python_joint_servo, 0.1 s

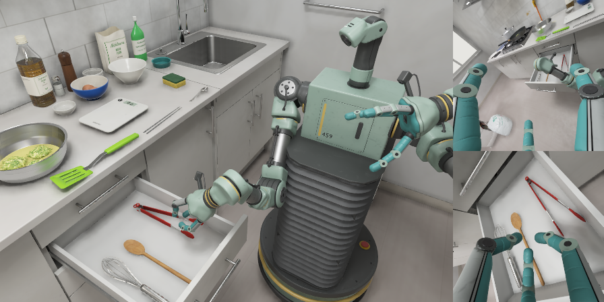R joints 44 -12 7 94 63 143 -24, 562 -324 152, 15 -65 -74, -34 67 -66, 25, tips 0 -21 147, 18 10 147, -17 10 146. L joints 84 36 -16 139 -128 111 -87, 381 91 511, 57 -76 -32, -81 -58 -8, 142, tips 0 82 147, 71 -41 147, -71 -41 147. Torso joints 152. Camera 1053 147 905, -68 -43 -60, -53 85 0
right.servo_j([0.774, -0.215, 0.116, 1.636, 1.107, 2.492, -0.414])
right.gripper.move(0.025)
right.move_thumb(0.000, -0.021, 0.147)
right.move_index(0.018, 0.010, 0.147)
right.move_middle(-0.017, 0.010, 0.146)
left.servo_j([1.462, 0.631, -0.274, 2.427, -2.236, 1.941, -1.514])
left.gripper.move(0.142)
left.move_thumb(0.000, 0.082, 0.147)
left.move_index(0.071, -0.041, 0.147)
left.move_middle(-0.071, -0.041, 0.147)
torso.move(0.152)

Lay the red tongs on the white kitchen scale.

right.servo_j([0.750, -0.120, 0.226, 1.634, 1.170, 2.456, -0.569])
right.move_index(0.018, 0.011, 0.147)
right.move_middle(-0.018, 0.010, 0.146)
left.servo_j([1.461, 0.632, -0.274, 2.428, -2.237, 1.940, -1.513])
